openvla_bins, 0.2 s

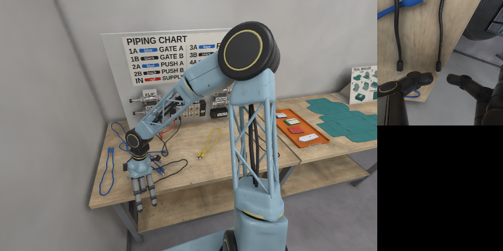R -238 284 753, -17 87 46, 53 47 -71, 26, tips 0 -26 158, 30 125 157, 0 24 160, -30 125 157. Base. Head -16 40. Camera 750, 0 -77 -64

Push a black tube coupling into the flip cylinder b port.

128 135 135 119 120 140 45 128 128 128 128 128 128 128 128 128 128 128 128 128 128 128 128 128
